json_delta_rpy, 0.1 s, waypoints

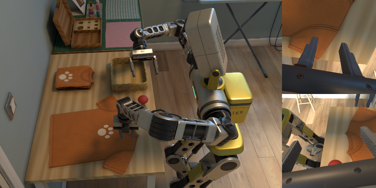R 312 -206 253, -14 86 -49, 96 23 13, 110. L 419 74 122, 0 0 -100, -100 9 0, 40. Base. Camera 416 918 1271, -5 -69 -72, -100 7 0

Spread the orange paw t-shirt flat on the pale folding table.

{"right": {"position": {"x": 21.4, "y": 18.5, "z": -20.0}, "rotation": {"roll": -0.2, "pitch": 0.3, "yaw": -0.2}}, "left": {"position": {"x": -0.1, "y": 0.1, "z": -0.8}}, "base": {"forward": 0.1, "left": 0.0, "turn_left": 0.0}}
